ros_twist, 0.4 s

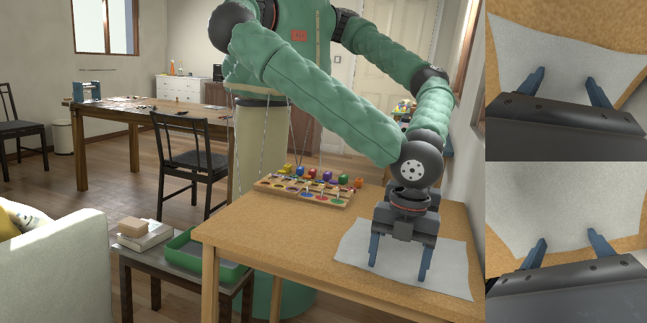R 948 -349 774, 1 0 -100, 84 54 0, 79. L 863 -216 773, 0 0 -100, 84 54 0, 80. Base. Camera 1332 -922 1151, -84 47 -28, 48 88 5

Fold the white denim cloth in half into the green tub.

right_twist: {linear: {x: 0.000, y: 0.000, z: -0.003}, angular: {x: 0.00, y: 0.00, z: 0.00}}
right_gripper: {position: 0.075}
left_twist: {linear: {x: 0.000, y: 0.000, z: -0.002}, angular: {x: 0.00, y: 0.00, z: 0.00}}
left_gripper: {position: 0.075}
cmd_vel: {linear: {x: 0.000, y: 0.000}, angular: {z: 0.000}}
